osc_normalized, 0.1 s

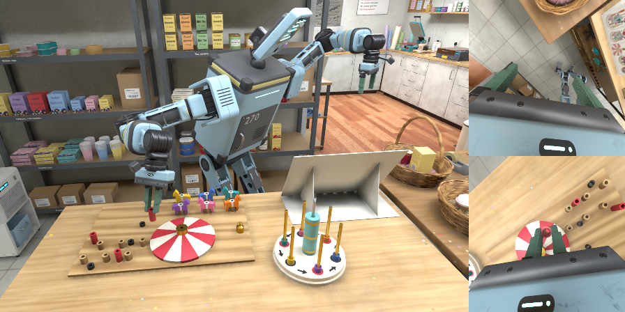R 245 -680 185, 18 -37 -91, -89 -45 1, 19. L 422 418 380, 0 0 -100, 0 -100 0, 110. Base. Camera 966 -1044 727, -63 64 -44, 72 69 -2

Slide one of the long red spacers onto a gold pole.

[0.098, 0.103, 0.032, -0.003, 0.000, 0.024, 0.99, 0.000, 0.000, 0.000, 0.000, 0.000, 0.000, -1.00, 0.000, 0.000, 0.000]
